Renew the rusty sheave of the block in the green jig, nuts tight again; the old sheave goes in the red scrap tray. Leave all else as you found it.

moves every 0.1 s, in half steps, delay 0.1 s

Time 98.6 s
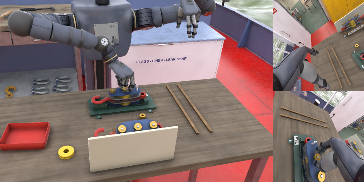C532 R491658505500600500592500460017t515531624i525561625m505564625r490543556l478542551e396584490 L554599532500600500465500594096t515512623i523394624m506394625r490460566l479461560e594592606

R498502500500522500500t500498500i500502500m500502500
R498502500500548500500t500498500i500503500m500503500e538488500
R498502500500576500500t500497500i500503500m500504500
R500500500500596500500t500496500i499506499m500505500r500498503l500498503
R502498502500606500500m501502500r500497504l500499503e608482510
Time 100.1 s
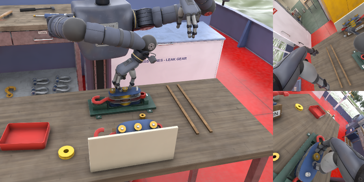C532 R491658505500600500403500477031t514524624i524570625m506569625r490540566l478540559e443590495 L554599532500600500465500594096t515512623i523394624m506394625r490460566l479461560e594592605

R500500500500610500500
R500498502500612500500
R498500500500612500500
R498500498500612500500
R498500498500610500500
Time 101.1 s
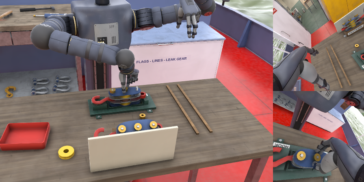C532 R491659505499600500526500597031t514524624i524570625m506569625r490540566l479539560e416594486 L554599532500600500465500594096t515512623i523394624m506394625r490460566l479461560e594592606

R498498502498612498500
R500498502498602498500
R500498504500564498500
R500500502500524498500
R500502500
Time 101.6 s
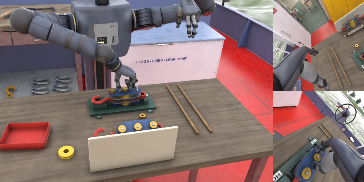C532 R491658505500600501588500548031t514524624i524570625m506569625r490540566l479539560e398581491 L554599532500600500465500594096t515512623i523394624m506394625r490460566l479461560e594592605

hold
Rt501503501i500497501m500497501
Rm500496501
Rt500504500i500496500m500495500
Rt500505500i500493500m500494500
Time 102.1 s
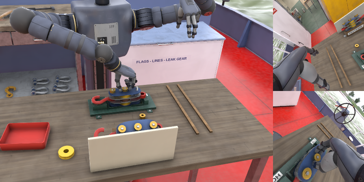C532 R491658505500600500588500548026t515526625i524567626m506566626r490540566l479539560e398581491 L554599532500600500465500594096t515512623i523394624m506394625r490460566l479461560e594592605

Rt500505500m500494500
Rt500500499i500494500m500500499
Rt500503499i500498499m500497498
Rt500508498i499496499m500494498r500500499l500500499
Rt501514497i499495498m499492498r500500497l500500497
Rt501512497l501500497
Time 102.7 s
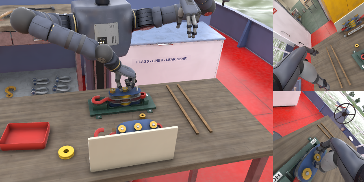C532 R491659505500600500588500548020t515528624i524562626m507564626r490540565l479539559e398581491 L554599532500600500465500594096t515512623i523394624m506394625r490460566l479461560e594592605

R498500500500494500500r500500497
R500500500500468500500r500500497l501501498
R500500500500436500500l500500498
R500500498500412500500r500500497l500500498
R500500500500400500500t499510497r500500497l500500498e573544484
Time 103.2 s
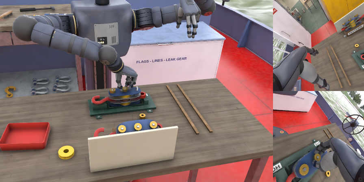C532 R491659505500600500568500573018t516529624i524561625m506563626r490540561l479540555e400587488 L554599532500600500465500594096t515512623i523394624m506394625r490460566l479461560e594592605

R500500500500394500500
R500500500500394500500t498512497i499494498m500493497r500501498l500501498
R500500500500394502500t498514496i499493498m500492497l500501498
R502500500498394502500t498515496r500501498
R502498502498394500500r499501499l500501499
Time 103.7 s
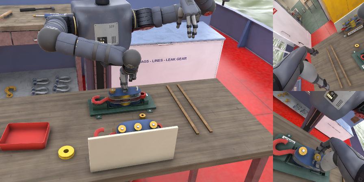C532 R491658505500600501478499598018t516529624i524561625m506563626r490541558l479541552e421596487 L554599532500600500465500594096t515512623i523394624m506394625r490460566l479461560e594592605

R502500502498394500500
R502500502498392502500r499502499e567488526
R502498502498392502500e558464531
R502500504498394500500e544454531
R500500504500394500500e525476517
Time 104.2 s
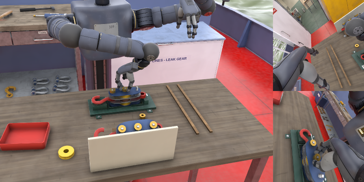C532 R491658505500600500407500537018t516529624i524561625m506563626r490543556l478541551e440594493 L554599532500600500465500594096t515512623i523394624m506394625r490460566l479461560e594592605

R500500504500392500500
R500500504498392500500t496515496
R500498504498394498500e495448516
R500500504498394500500e483438515
R498500504498392500500
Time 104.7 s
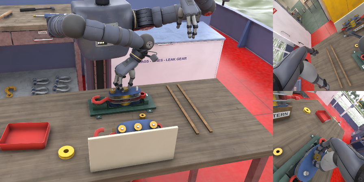C532 R491658505500600500417500444018t516529625i524561625m506563626r490543556l478541551e442586496 L554599532500600500465500594096t515512623i523394624m506394625r490460566l479461560e594592605

R498500504500392500500e454466495
R498500502500392500500e439482484
R496500502500392498500
R496500502500394498500
R496500502500394498500
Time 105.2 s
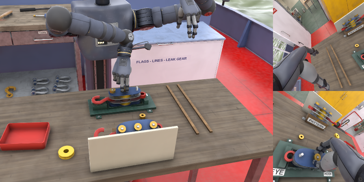C532 R492658505500600500500500400018t516530625i524561625m506563626r490543556l478541551e429579494 L555599532500600500465500594096t515512623i523394624m506394625r490460566l479461560e594592606

R496500502500392500500
R496500502500392500500
R496500502502396498500
R496500500502402498500e412510503
R496498500500434496500
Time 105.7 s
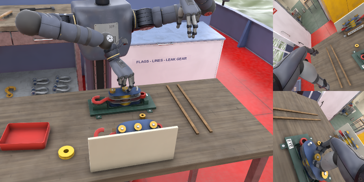C532 R491658505499600500582501442018t515530625i524561625m506563626r490543556l478541551e403582490 L554599532500600500465500594096t515512623i523394624m506394625r490460566l479461560e594592606

R498498500500472496500
hold
hold
R498500500500502500500t497512496i499494498m500492497
R498500500500506500500t499505499i499498500m500497499
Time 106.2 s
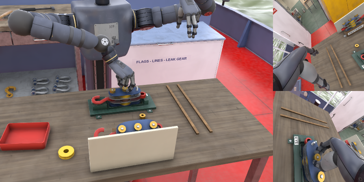C532 R491658505500600500592500461018t515529625i524561625m506563626r490543556l478541551e396583490 L554599532500600500465500594096t515512623i523394624m506394625r490460566l479461560e594592606

R498500500500512500500t500499500i500501500m500501500
R496500500500522500500t500498500i500502500m500502500
R496500500502548500500t500497500i500503500m500503500
R498500500502574500500t500496500i500503500m500503500
R500500502500594500500t500496500i499506499m500505499r500500503l500499502
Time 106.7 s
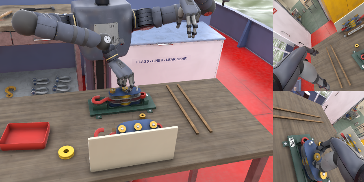C532 R491658505500600500582500443024t515527625i524565626m506566626r490543556l478541551e400583490 L554599532500600500465500594096t515512623i523394624m506394625r490460566l479461560e594592605

R502500502498606500500t500498500m500503499r500499504l501498505e612480510
R502500500498612500500i500503500r501497505l500499504
R502498500498612500500r500498505
R500500502500612502500r500501504l500500502
R498500502500612502500r500501503e583512521
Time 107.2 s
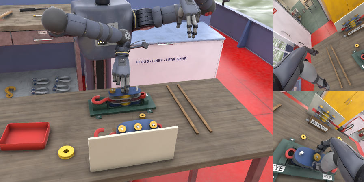C532 R491658505501600500491500400032t515524625i524570626m506570625r490540562l478540556e426580492 L554599532500600500465500594096t515512623i523394624m506394625r490460566l479461560e594592605

R498500500500612502500r500500502e569504524
R500500500500612500500l501500502
R502500500500612500500r500499501e538538502
R500502500500612500500e521562487
R498502498500612500500r500500501l500500501
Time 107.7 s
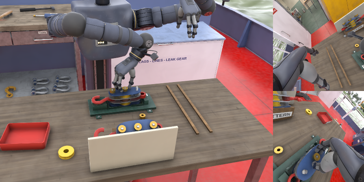C532 R491658505500600500410500457032t515524625i524570626m506570625r490540565l479540558e442585496 L554599532500600500465500594096t515512623i523394624m506394625r490460566l479461560e594592605

R498502498500610500500l500499501
R500500500500610500500
R500500502500612500500
R498498500500612500500
R498500498500612498500
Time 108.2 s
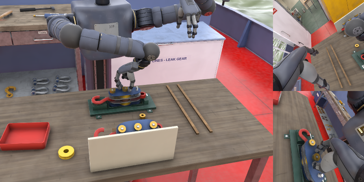C532 R491658505499600500417499556032t515524625i524570626m506570625r490540566l478539560e440595492 L555599532500600500465500594096t515512623i523394624m506394625r490460566l479461560e594592605

R498500498500612498500
R498500500500610500500
R498500502500610500500e409486485
R498500502498612500500
R498498500498612498500
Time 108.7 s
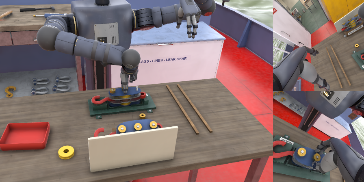C532 R491658505499600500505500600032t515524625i524570626m506570625r490540566l478539560e421595487 L554599532500600500465500594096t515512623i523394624m506394625r490460566l479461560e594592605

R498498500500612498500
R498500500500612498500
R500500502498604498500
R500498504498564498500
R500498504500522498500
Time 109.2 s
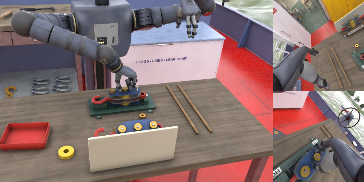C532 R491658505500600500586500552031t515524625i524570626m506570625r490540566l478539560e399583490 L554599532500600500465500594096t515512623i523394624m506394625r490460566l479461560e594592605

hold
R498502498500500500500
R498500500
hold
hold
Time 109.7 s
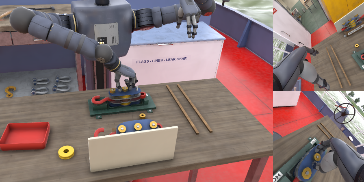C532 R491658505500600501588500548031t515524625i524570626m506570625r490540566l478539560e398580491 L554599532500600500465500594096t515512623i523394624m506394625r490460566l479461560e594592605

hold
Rt500506500i500494500m500495500
hold
Rt500506500i500494500m500495500
Rt500501500i500494500m500495500
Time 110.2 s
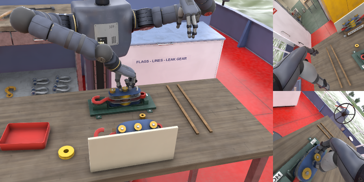C532 R491658505500600500588500548023t515528625i524565626m506566625r490540566l478539560e398580491 L554599532500600500465500594096t515512623i523394624m506394625r490460566l479461560e594592605

Ri500494500m500495500
Rt500503499i499498499m500499499
Rt501510497i499497498m500498498r500500499l500500499
Rt501516496i499495498m500496498r500500497l501500497
Rt501518495i499493498m500493498
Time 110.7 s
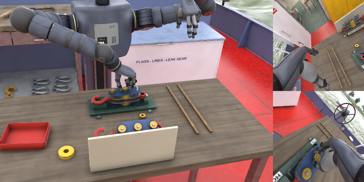C532 R491658505500600500588500548020t515529624i524562625m506564625r490540566l478539559e398580491 L554599532500600500465500594096t515512623i523394624m506394625r490460566l479461560e594592605

Rt501516496r500500497l501501497
R502500500500482500500i498492498m500493497r500500497l501501497
R500500500498450500500
R500500500500422500500r500500497l500500498
R502500500500404500500
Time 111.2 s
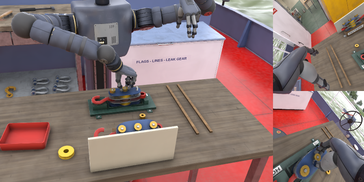C532 R491658505500600500574500568018t516530625i524562626m506564625r490540561l479540554e399585489 L554599532500600500465500594096t515512623i523394624m506394625r490460566l479461560e594592605

R502500500500396500500r500501497l500500498
R502500500500394500500e590524497
R502500502500394502500
R502500502500394502500t500515495r500501498l500501499
R502500502500394500500
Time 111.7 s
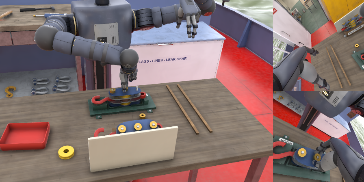C532 R491658505500600500488500599018t516529625i524562626m506563625r490541558l479540552e419595487 L554599532500600500465500594096t515512623i523394624m506394625r490460566l479461560e594592605

R502500502500394500500
R500500502498392500500t499516496m500494498r499501499l500501499
R502498504498392500500e563476528
R502498504498394502500e552452533
R500500504498394502500e535468524
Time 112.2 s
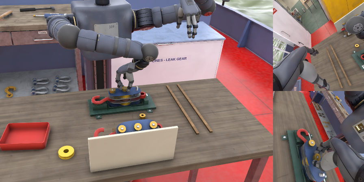C532 R491658505501600501411500545019t516529625i524562626m506563625r490542556l478542551e438595492 L554599532500600500465500594096t515512623i523394624m506394625r490460566l479461560e594592605

R500500504498394500500
R500500504500392500500
R498500504498392500500e496468508
R498500504498394500500e487440515
R498500504500394500500
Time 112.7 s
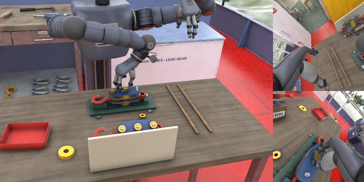C532 R491658505500600500412500452018t516529625i524562626m506563625r490542556l478542551e443588496 L554599532500600500465500594096t515512623i523394624m506394625r490460566l479461560e594592605

R498500502500392500500t498515495r500501500e460460500
R496500502500392498500
R496500502500392498500e429492480
R496500502500394500500
R496500502500394500500
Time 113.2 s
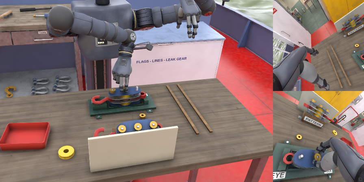C532 R492658505500600500491500400018t516530624i524562626m506564625r490543556l478542551e431579495 L555599532500600500465500594096t515512623i523394624m506394625r490460566l479461560e594592606

R496500500500392498500
R496500500500392498500
R496500500500394498500e388514491
R496500500500398498500
R498498500500416498500
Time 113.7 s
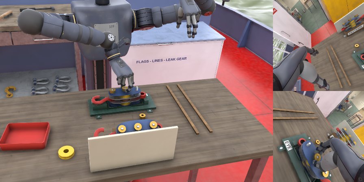C532 R491658505499600500577500436018t515530624i524562626m506564625r490543556l478542551e405582490 L554599532500600500465500594096t515512623i523394624m506394625r490460566l479461560e594592606

R498498498500454498500
hold
hold
hold
R498500500502502498500t499509498i500496499m500496499
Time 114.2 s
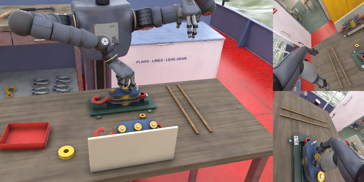C532 R491658505500600499592500461019t515529624i524562626m506564625r490543556l478542551e396583490 L554599532500600500465500594096t515512623i523394624m506394625r490460566l479461560e594592606

R498500500502506500500t500502500i500499500m500499500
R498500500500512500500t500499500i500501500m500501500
R498500500500522500500t500497500i499502500m500502500
R498500500500548500500t500497500i499504500m500503500
R500500500500574500500t500495500i499507500m500505500r500499501l500499501e564484500
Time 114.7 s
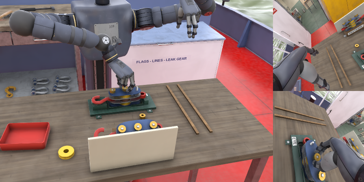C532 R491658505500600500586500449024t515527625i524565626m507566626r490543556l478542551e397583490 L554599532500600500465500594096t515512623i523394624m506394625r490460566l479461560e594592605

R500500502500594500500t500497500i500506499m500504499r500500503
R502500502500606500500m500502500r500498506l501498505
R502500500500612500500i500500499r500499503l501499504e613486517
R502500500500612502500i500499500r500497504
R500498500500612502500r500498504l500500502
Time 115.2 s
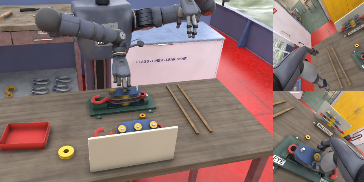C532 R491658505501600501511500401032t515524625i523570625m507570626r490541561l479540555e420580492 L554599532500600500465500594096t515512623i523394624m506394625r490460566l479461560e594592605

R500500502500612502500
R500500502500612502500l500500502e571508522
R500502500500612500500r500501501
R500500500500612500500r500501501l500500502e536536502
R500500500500612500500e519562487
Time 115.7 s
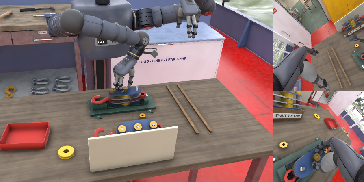C532 R491658505500600500420500439032t515524625i523570625m507570626r490540565l478540558e440582497 L554599532500600500465500594096t515512623i523394624m506394625r490460566l479461560e594592605

R498500498500612500500r500500501
R498502498500612500500l501500501
R498500500500610500500
R500500502500610500500
R498500500500612500500
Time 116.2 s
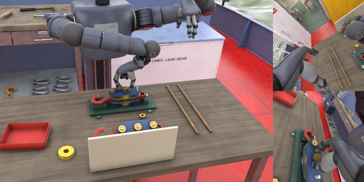C532 R491658505500600500407500537032t515524625i523570625m507570626r490540566l479539559e442594493 L554599532500600500465500594096t515512623i523394624m506394625r490460566l479461560e594592605

R498500498500612500500
R498500498500612500500
R498500500500612500500e419494479
R498500502500610498500
R498500502498610498500
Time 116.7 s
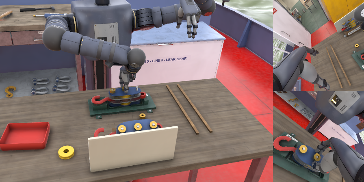C532 R491658505499600500485500599032t515524625i523570625m507570626r490540566l479539559e426595488 L554599532500600500465500594096t515512623i523394624m506394625r490460566l479461560e594592605

R498500500498612500500
R500498500500612498500
R500498500500612498500e419444519
R498498502498604498500
R498498504498564498500
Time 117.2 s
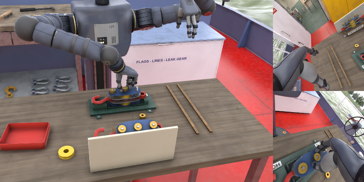C532 R491658505499600501577500564032t515524625i523570625m507570626r490540566l479539559e402587488 L554599532500600500465500594096t515512623i523394624m506394625r490460566l479461560e594592606

R500498504500524498500
R500502500
hold
hold
hold
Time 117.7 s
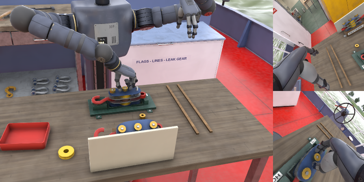C532 R491658505500600501588500548032t515524625i523570625m507570626r490540566l479539559e398580491 L554599532500600500465500594096t515512623i523394624m506394625r490460566l479461560e594592606

R500498502
R500498502
hold
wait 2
Rt500506500i500495500m500494500
hold
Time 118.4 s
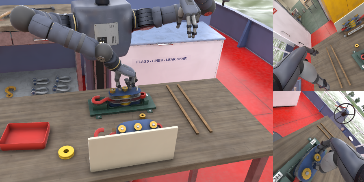C532 R491658505500600500588500548032t515524625i523570625m507570626r490540566l479539559e398579492 L554599532500600500465500594096t515512623i523394624m506394625r490460566l479461560e594592605

Rt500506500i500495500m500494500
Rt500501500i500495500m500494500
Ri500495500m500498499
Rt500500499i500494500
Rt500507498i500499499m500496498
